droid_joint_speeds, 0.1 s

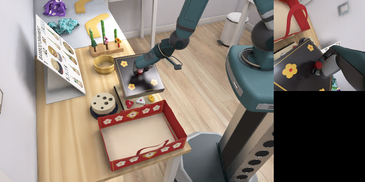R joints 6 27 141 -35 -37, 506 -55 168, 24 -39 -89, 92 39 7, 9, tips 16 29 124, 16 62 125, 7 44 63. Torso joints 699. Base. Camera 479 674 780, 4 -70 -71, -100 -6 0

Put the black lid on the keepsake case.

[-0.17, 0.37, -0.21, 0.07, 0.12, 1.00, 0.000, 0.000, 0.000, 0.000, 0.000, 0.000, 0.000, 0.000, 0.000, 0.000, 0.000, 0.000, 0.00]
